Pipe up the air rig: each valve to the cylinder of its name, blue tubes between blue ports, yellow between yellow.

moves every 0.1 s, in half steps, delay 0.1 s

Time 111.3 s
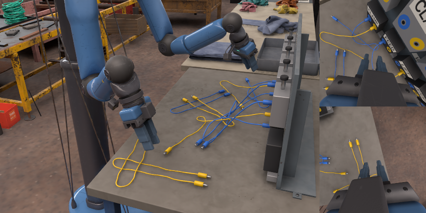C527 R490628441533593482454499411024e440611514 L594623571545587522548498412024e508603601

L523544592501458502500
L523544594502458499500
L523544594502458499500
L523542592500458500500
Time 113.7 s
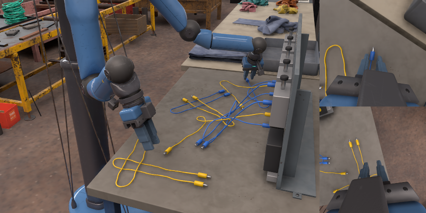C527 R490628441533593482454499411024e440611514 L610664641500587549600500500024e532593619

L500518506
L502510504500500500476
L500504500
hold
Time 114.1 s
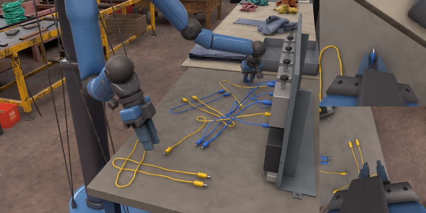C527 R490628441533593482454499411024e440611514 L610667642500587549600500500024e533592619

hold
hold
hold
hold
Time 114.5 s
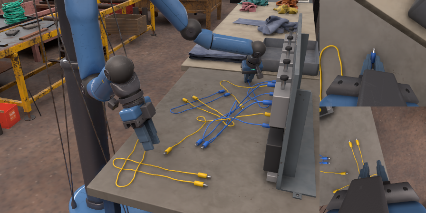C527 R490628441533593482454499411024e440611514 L610667641500587549600500500013e533592619

L499492498
L498482496500502500500
L499470487500506500500
L499460477500514500500
L496450465500528500500
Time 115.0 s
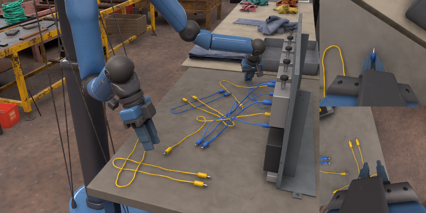C527 R490628441533593482454499411024e440611514 L609663640501587549600500497013e531594619

L494450453500540500500
L492452445502550499500
L494452442502556499500
L495452440500556500500
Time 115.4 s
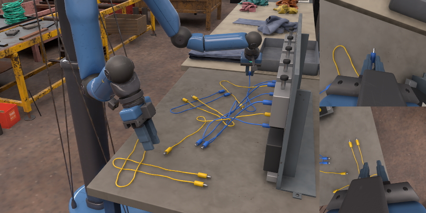C527 R490628441533593482454499411024e440611514 L608651628518587546593500463013e518602616

L494454438500556500500
L494454438500556500500
L494454438500556500500
L492454438500556500500
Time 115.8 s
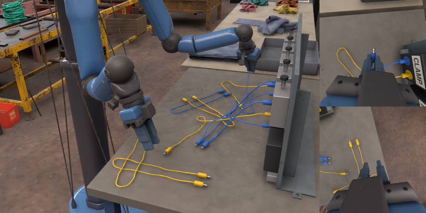C527 R490628441533593482454499411024e440611514 L607641616534587536573500431013e511605615

L491454437500556500500
L493454436500556500500
L492452434500556500500
L492452434500556500500
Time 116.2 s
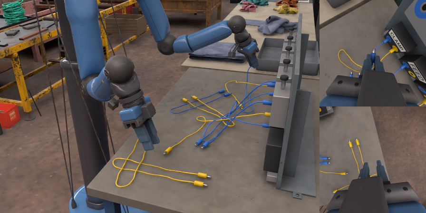C527 R490628441533593482454499411024e440611514 L605629600547587515531500405013e506606614

L496454432500556500500
L499452429500556500500
L501452428500556500500
L508458434500548500500
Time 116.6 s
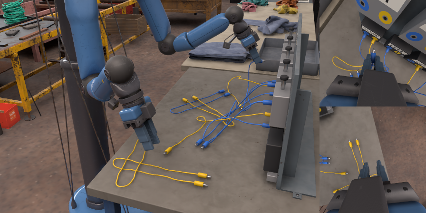C527 R490628441533593482454499411024e440611514 L604620586550587497494500400013e508606613

L516466444500538500500
L524478458498526501500
L530488473497514499500
L526494485
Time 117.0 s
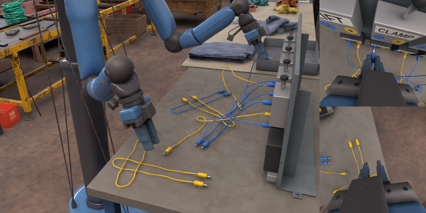C527 R490628441533593482454499411024e440611514 L608613574546587482464500407013e516602609

L519498492500500500500
hold
L502498499
hold
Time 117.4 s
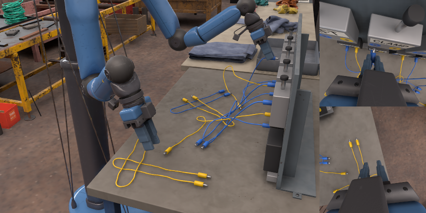C527 R490628441533593482454499411024e440611514 L612612571546587481462500407013e519600608

hold
hold
hold
L504500498500502500500
L507498495501502502500
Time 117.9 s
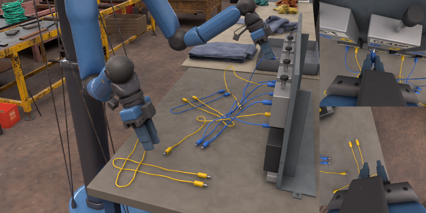C527 R490628441533593482454499411024e440611514 L612612571546587481462500407013e519600608

L509498496
L509500496
L511500495
L511498495
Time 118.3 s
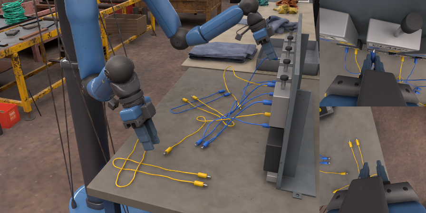C527 R490628441533593482454499411024e440611514 L615612570545587481461500408013e522598607

L513498495
L517498493
L520498492
L524498490
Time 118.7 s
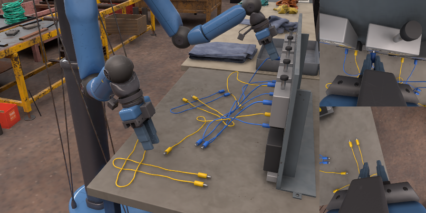C527 R490628441533593482454499411024e440611515 L616612569544588481461500408013e524596606

L530500488
L530500488
L528498489
L526498489
